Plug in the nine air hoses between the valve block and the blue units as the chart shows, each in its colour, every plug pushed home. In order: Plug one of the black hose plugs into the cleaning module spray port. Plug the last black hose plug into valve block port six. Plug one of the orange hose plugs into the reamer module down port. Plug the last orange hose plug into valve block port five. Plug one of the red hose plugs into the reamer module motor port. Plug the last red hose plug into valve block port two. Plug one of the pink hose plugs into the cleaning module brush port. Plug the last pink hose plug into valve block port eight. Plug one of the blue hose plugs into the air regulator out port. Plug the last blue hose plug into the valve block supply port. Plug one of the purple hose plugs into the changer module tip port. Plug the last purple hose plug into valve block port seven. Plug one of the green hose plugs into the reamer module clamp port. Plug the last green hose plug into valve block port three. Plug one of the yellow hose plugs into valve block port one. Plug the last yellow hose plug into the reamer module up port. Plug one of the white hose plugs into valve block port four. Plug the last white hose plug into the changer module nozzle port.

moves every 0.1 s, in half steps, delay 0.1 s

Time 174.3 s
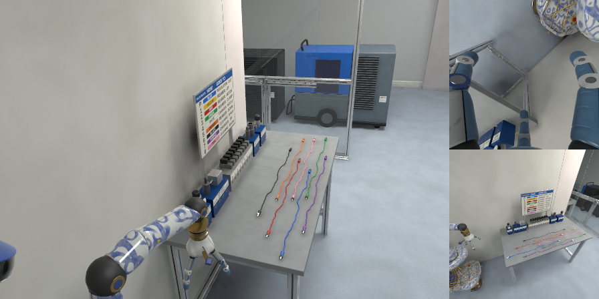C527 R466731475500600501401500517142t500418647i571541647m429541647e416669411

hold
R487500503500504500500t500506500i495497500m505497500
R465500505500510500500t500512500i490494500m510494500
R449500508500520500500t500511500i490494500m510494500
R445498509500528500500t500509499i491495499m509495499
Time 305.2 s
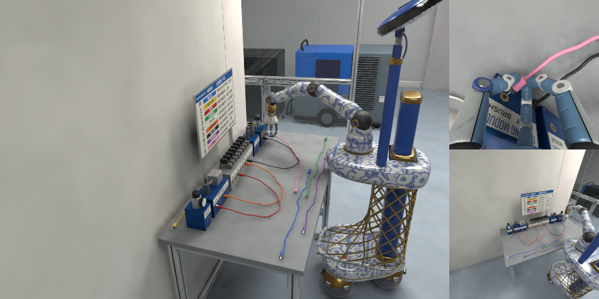C527 R562767814497600501487501401008t500485646i507509644m495508642e623677766

R488500504501500502500
R493500504504500507500
R496500501506500513500
R497500500504500512500t500524486i478483481m517484485
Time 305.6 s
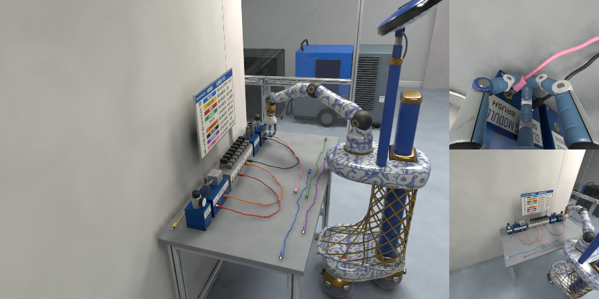C527 R560767815493600503487502401008t500485646i508509644m496508642e624676766

Rt500527483i474481477m520483481
Rt500529481i472479473m523481477
Rt500531479i470479471m524480475
R497496500501500502500
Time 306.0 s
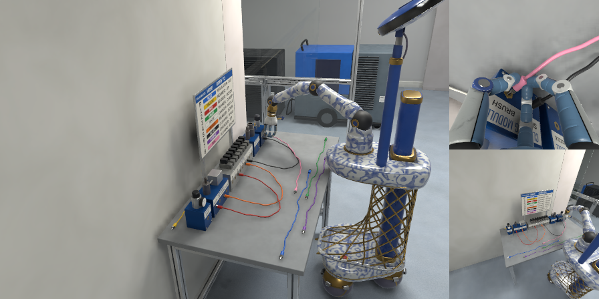C527 R560768815491599504487503401008t500485646i507509644m496508642e625675766

R497496500504500512500m524480476
R499494498509500524500
R500492497510500528500
R499492498510502525500
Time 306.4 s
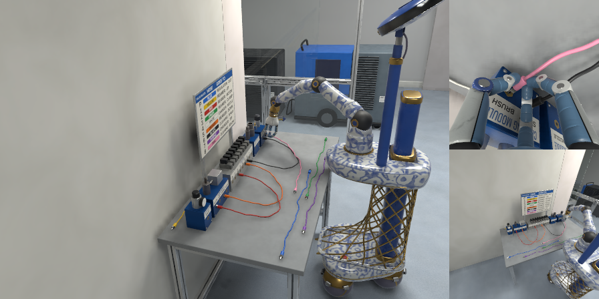C527 R560767814478597509486506401007t500485646i507509643m496508642e631668767

R497492500509502524500
R496492501506500521500
R491494505501500504500
R485494507496500488500
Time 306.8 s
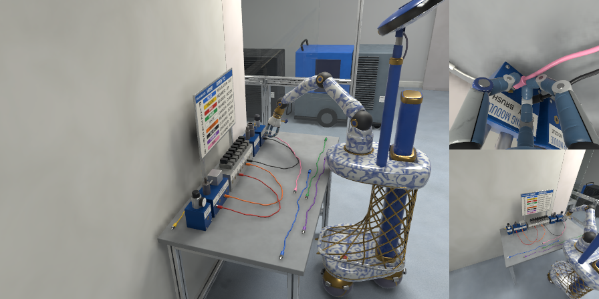C527 R559767815468594513484508402007t500485646i507508643m496508642e635665767

R482496507496500488500
R481496508499500496500
R479498509
R476498509
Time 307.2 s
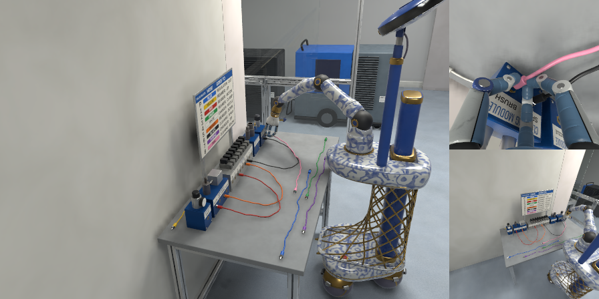C527 R558767815475596510485506401008t500485646i507509643m497509642e631668767

R478498505
hold
R490496500
R497496500
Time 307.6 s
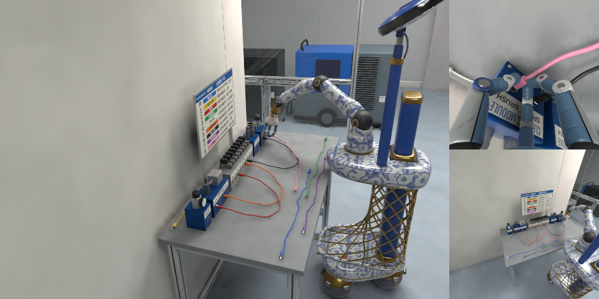C527 R558767816475596510485507401008t500485646i507509643m497509642e631668767

R502498499
R503498497
hold
hold
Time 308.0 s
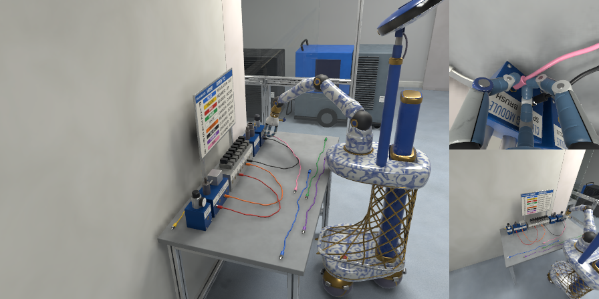C527 R558767815474596511485507401007t500485646i507508643m496508642e632667767

Rt500530480i472480473m525482475
Rt500523486i479484482m518486484
Rt500508496i496494497m501495498
Rt500496501i509501503m489503504
R500498500t500495501i511503503m487504504
Rt500495500i513503503m488503504
Ri512502503m489501503
Rt500499500i510500502m490500502
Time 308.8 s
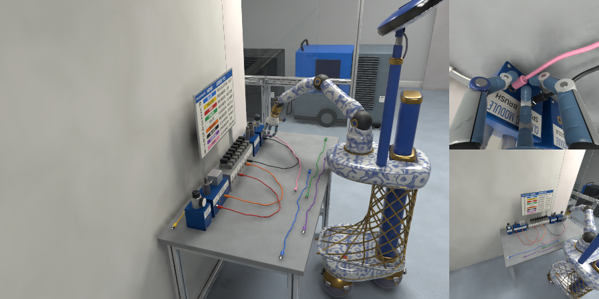C527 R558767815473596511485507401022t500479647i515511646m487511646e632667767

Rt500501500m490500501
hold
Ri503499501m491499501
hold
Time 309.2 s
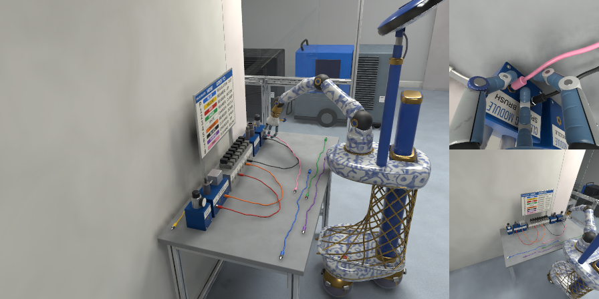C527 R559767815473596511485507401027t500479647i521512647m484511646e633667767

Ri501498500
Ri500498500m491499501
Ri499497499
Ri498497499m491498501
hold
Ri498498500
Ri497498499
R496492501t500497500i500500499m489501501
R508474494499498498500t500496500i501500499m487501501
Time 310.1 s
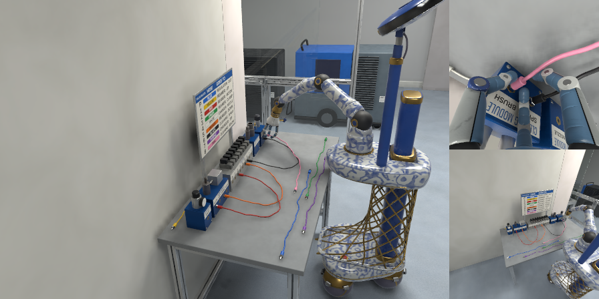C527 R559767815473596511486507401027t500479647i520511647m482510647e633667767

R522456482499492496500m488501501
R536448455498482494500i501500500m491501501
R537450426498476494500i501501500m502502500
R531462405498472494500m507501499
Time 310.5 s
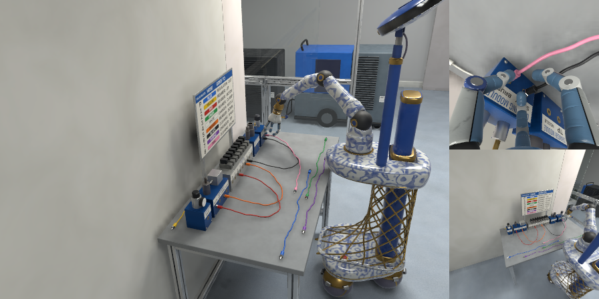C527 R564759808474596508495507400037t500475647i521511646m470511648e639655763

R522476394496470493500i500501500m508500499
R517488391496470493500i500501500
R514494391498472494500
R510496386499470493500
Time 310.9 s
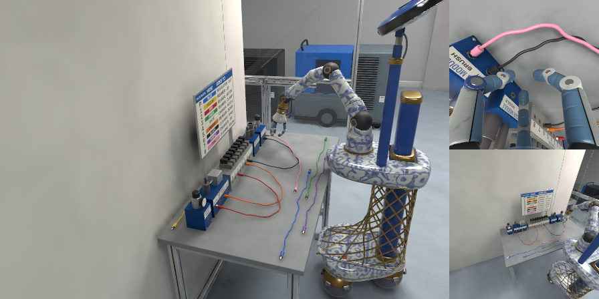C527 R568754786477597503516506401034t500475647i521512646m478512647e643645755

R509500387498470491500m501500500
R507502388499470493500
R508502390498472494500
R509502387499472493500
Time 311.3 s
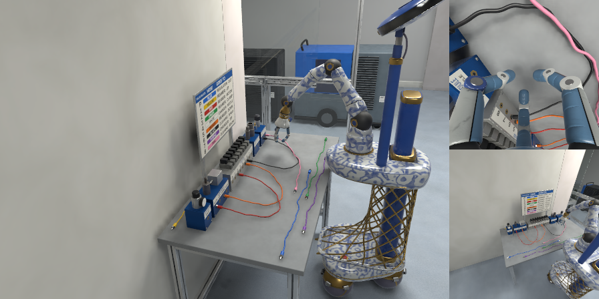C527 R570754762481598499536506407033t500475647i521512646m479512647e641640747

R507502388499470493500
R507502388501470494500
R508502390501472494500
R507502388501472494500
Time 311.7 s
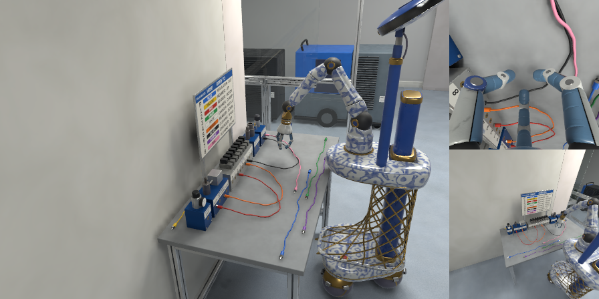C527 R571755738486599496555504417033t500475647i521512646m479512647e638636739

R507502388501472494500
R508502390502470493500
R508502390502470493500
R508502390501472494500
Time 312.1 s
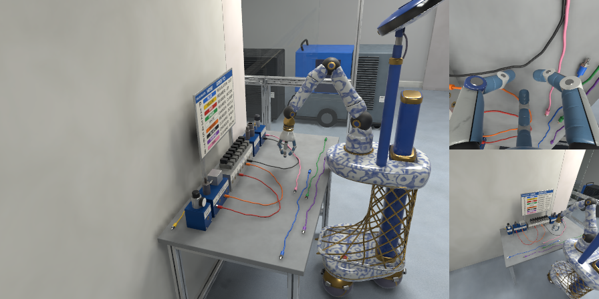C527 R573756715492600496572503430033t500475647i521512646m479512647e632635730

R507504391502472496500
R507504388503472495500
R507506388503472495500
R508508390503472497500
